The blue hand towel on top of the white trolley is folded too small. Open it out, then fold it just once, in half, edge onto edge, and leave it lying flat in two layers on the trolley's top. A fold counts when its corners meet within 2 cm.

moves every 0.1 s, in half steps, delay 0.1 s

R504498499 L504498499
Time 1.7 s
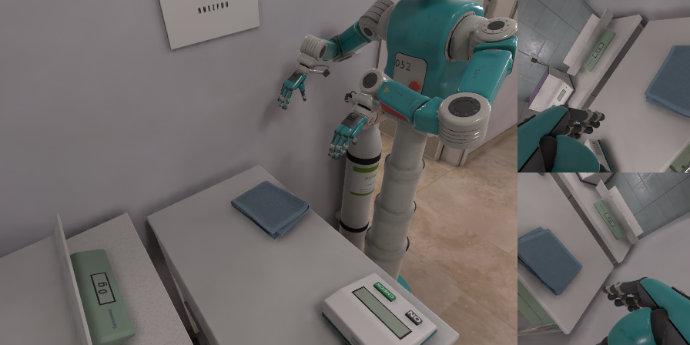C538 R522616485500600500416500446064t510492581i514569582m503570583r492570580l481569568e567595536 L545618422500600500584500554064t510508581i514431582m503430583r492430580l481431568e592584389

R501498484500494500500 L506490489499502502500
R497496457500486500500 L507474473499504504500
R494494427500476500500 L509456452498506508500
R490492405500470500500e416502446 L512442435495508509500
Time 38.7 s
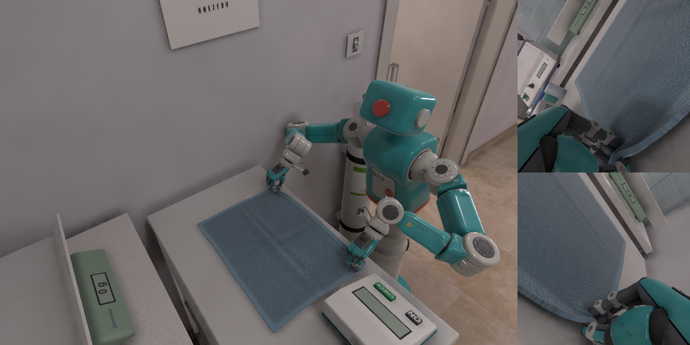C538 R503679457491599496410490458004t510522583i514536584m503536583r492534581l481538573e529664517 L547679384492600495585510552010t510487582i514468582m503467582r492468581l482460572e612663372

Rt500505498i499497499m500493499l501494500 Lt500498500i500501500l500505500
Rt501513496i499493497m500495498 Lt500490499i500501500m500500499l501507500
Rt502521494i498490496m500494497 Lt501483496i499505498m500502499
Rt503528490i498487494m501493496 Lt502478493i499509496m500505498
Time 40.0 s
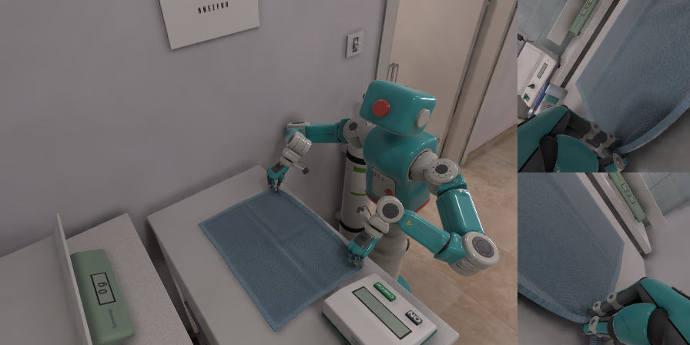C538 R503677457491600496410490458001t510523584i515534583m504533584r492528581l482530572e529663516 L547677384492600495585509552001t511482582i514470582m503471583r492472580l482470572e611663372

R497406497498486506500e479468474 L497400497498498506500t501480493e470454497
R495398494496484505500e479462468 L495390496496498505500
R488402490496484505500 L490396493496498505500
R464424474496490505500 L467426479496498507500t501479493e468454507
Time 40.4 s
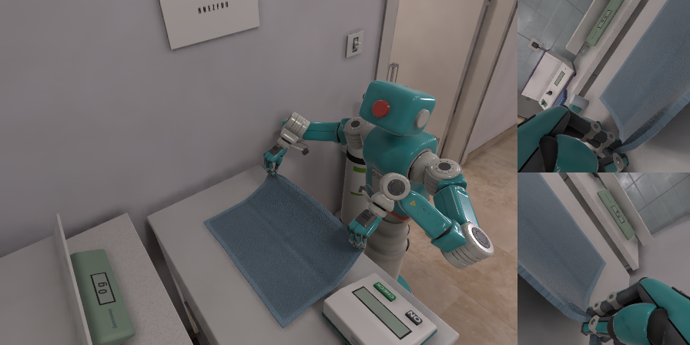C538 R501658456488599493414486450001t510523584i515534583m504533584r492528581l482530572e525657512 L546656383489599493584513553001t511482582i514470582m503472583r492472580l482470572e605654372

R439450460496494507500 L444456464496500507500
R432470456498498508500 L439476460496500507500
R441482462498500506500 L448488465496500505500
R467490479 L471494480
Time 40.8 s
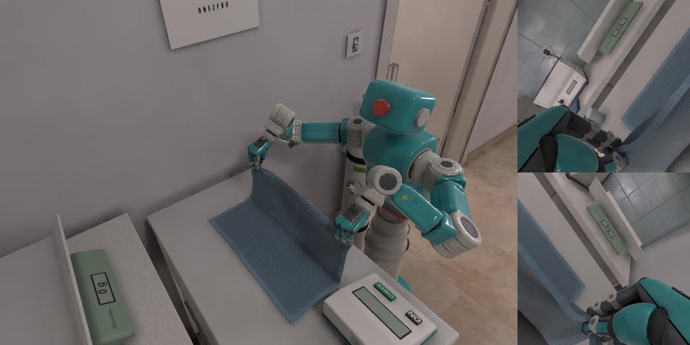C538 R489648447484598490417482447001t510523584i515534583m504534584r492528581l482530572e521652500 L534648375484598490583518553001t511481582i515469582m503471583r492472580l482470572e598647374

hold
hold
R504500501499500502500 L504500501
R502500501
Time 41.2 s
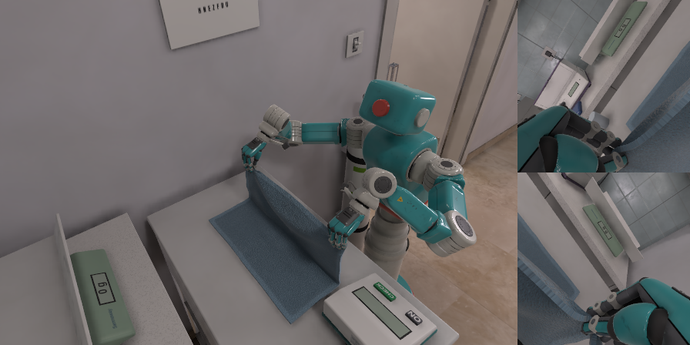C538 R486647446483598490417481447001t510524584i515534583m504534584r492528581l482530572e520651497 L532647374484598490583519552001t511481582i515469582m503471583r492472580l482470572e595646375

hold
hold
hold
hold
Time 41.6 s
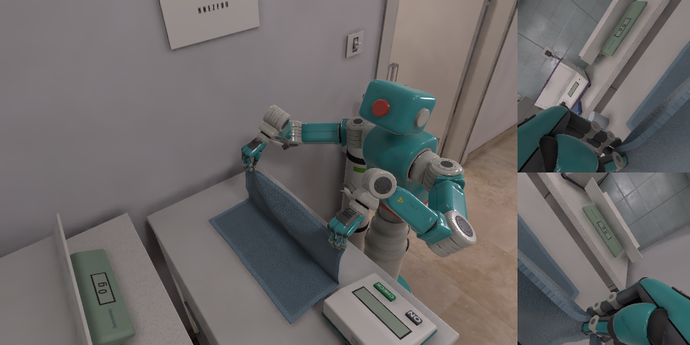C538 R486647446483598490417480447001t510524584i515534583m504534584r492528581l482530572e520651497 L532647373484598490583519552001t511481582i515469582m503471583r492472580l482470572e595646375

hold
hold
hold
hold
hold
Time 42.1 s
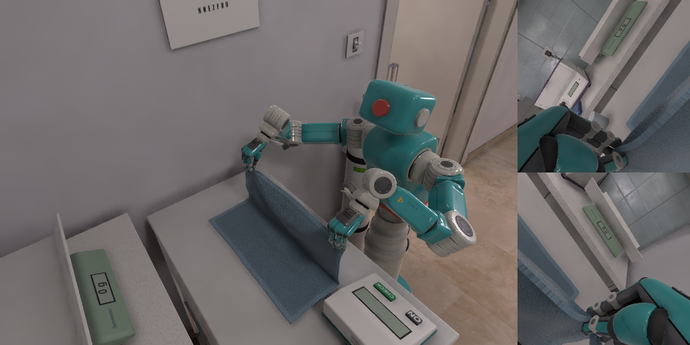C538 R486647446483598490417480447001t510524584i515534583m504534584r492528581l482530572e520651497 L532647373484598490583519552001t511481582i515469582m503471583r492472580l482470572e595646375

R487510489497500501500 L488510492499500502500
R471524478 L471524480499500504500
R455536469499498504500 L455536469499498504500
R446544464499498504500 L449544463497498503500
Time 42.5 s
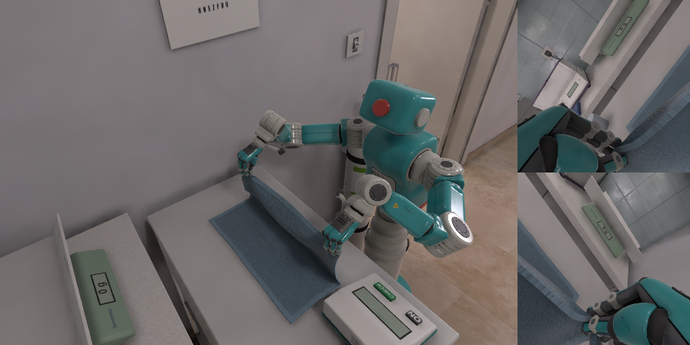C538 R481651443482598489418479447001t510524584i515534583m504534584r492528581l482530572e520652495 L527651371482598489583521553001t511481582i515469582m503471583r492472580l482470572e594648375

R446546464497500503500 L448546465497498503500
R453544469496500505500 L455544469496500505500
R464542474 L466542475
R472538481499500504500 L472540481499500504500
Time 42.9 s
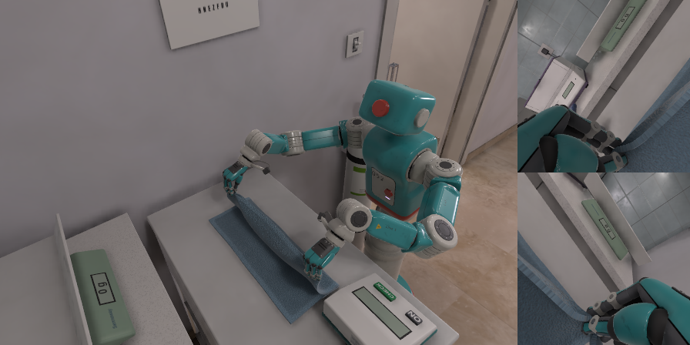C538 R470660435480597487419476447001t510524584i515535583m504534584r492528581l482530572e520655488 L516661363480597487582524553001t511481582i515469582m503471583r492472580l482470572e588651378

R476538482 L476538484
R476538482497500503500 L478538485499500504500
R476538482 L478538483497500503500
R478536485 L478538485
